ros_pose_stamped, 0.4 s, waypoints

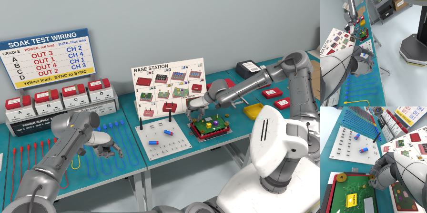R 641 -235 53, -1 0 -100, 67 75 0, 13, tips 16 35 134, 26 65 135, 7 64 135, -11 46 60. L 512 321 231, 0 15 -99, -6 99 14, 0, tips 27 -85 102, 31 -119 131, 6 -44 70, -11 -41 63. Base. Camera -113 455 998, 65 -40 -65, -54 -84 -1
right_pose: {position: {x: 0.6406, y: -0.2348, z: 0.0532}, orientation: {x: -0.356, y: -0.934, z: 0.001, w: 0.003}}
right_gripper: {position: 0.0133}
right_thumb: {thumb_x: 0.0160, thumb_y: 0.0352, thumb_z: 0.1342}
right_index: {index_x: 0.0258, index_y: 0.0653, index_z: 0.1350}
right_middle: {middle_x: 0.0070, middle_y: 0.0641, middle_z: 0.1351}
right_ring: {ring_x: -0.0111, ring_y: 0.0463, ring_z: 0.0602}
left_pose: {position: {x: 0.5121, y: 0.3215, z: 0.2307}, orientation: {x: -0.032, y: 0.997, z: 0.073, w: 0.003}}
left_gripper: {position: 0.0000}
left_thumb: {thumb_x: 0.0272, thumb_y: -0.0853, thumb_z: 0.1023}
left_index: {index_x: 0.0312, index_y: -0.1188, index_z: 0.1309}
left_middle: {middle_x: 0.0056, middle_y: -0.0436, middle_z: 0.0704}
left_ring: {ring_x: -0.0106, ring_y: -0.0411, ring_z: 0.0633}
base: {forward: 0.0000, left: 0.0000, turn_left: 0.000}

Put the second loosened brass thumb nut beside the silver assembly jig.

right_pose: {position: {x: 0.6416, y: -0.2350, z: 0.0525}, orientation: {x: -0.149, y: -0.989, z: 0.003, w: 0.001}}
right_gripper: {position: 0.0000}
right_thumb: {thumb_x: 0.0160, thumb_y: 0.0492, thumb_z: 0.1301}
right_index: {index_x: 0.0245, index_y: 0.0581, index_z: 0.1326}
right_middle: {middle_x: 0.0068, middle_y: 0.0567, middle_z: 0.1322}
right_ring: {ring_x: -0.0111, ring_y: 0.0458, ring_z: 0.0604}
left_pose: {position: {x: 0.5120, y: 0.3213, z: 0.2308}, orientation: {x: -0.032, y: 0.997, z: 0.072, w: 0.003}}
left_thumb: {thumb_x: 0.0273, thumb_y: -0.0855, thumb_z: 0.1026}
left_index: {index_x: 0.0312, index_y: -0.1190, index_z: 0.1309}
left_middle: {middle_x: 0.0063, middle_y: -0.0433, middle_z: 0.0696}
left_ring: {ring_x: -0.0105, ring_y: -0.0402, ring_z: 0.0641}
base: {forward: -0.0001, left: 0.0000, turn_left: -0.001}
